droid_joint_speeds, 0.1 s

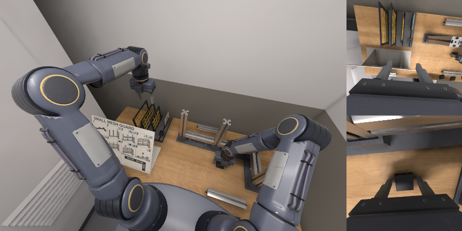R joints 4 61 -1 106 -60 23 54, 429 -178 13, 0 0 -100, 0 -100 0, 70. L joints 10 18 10 82 -23 81 4, 474 311 402, 0 0 -100, 1 -100 0, 65. Torso joints 578. Base. Camera 48 24 839, 63 20 -75, 31 -95 0

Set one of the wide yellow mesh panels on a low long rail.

[0.02, -0.25, 0.13, 0.13, 0.12, 0.17, -0.12, 0.36, 0.12, 0.14, -0.05, -0.06, -0.01, -0.14, -0.13, 0.41, 0.001, 0.000, 0.000, 0.00]
